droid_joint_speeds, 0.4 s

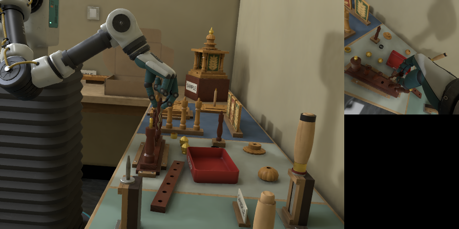R joints 22 37 109 35 -87 11, 513 -387 944, 0 0 -100, 100 1 0, 9, tips 15 36 123, 24 60 125, 6 59 124, -10 42 56, -22 42 51. Torso joints 336. Base. Camera 568 -1233 1117, -2 97 -23, 100 4 7

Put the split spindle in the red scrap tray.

[0.72, -0.22, -1.16, -0.05, 0.24, -0.77, 1.00, 0.000, 0.000, 0.000, 0.000, 0.000, 0.000, 0.000, 0.000, 0.000, -0.001, 0.003, -0.002, 0.000, 0.000, 0.000, 0.000, 0.000, 0.000, 0.000]
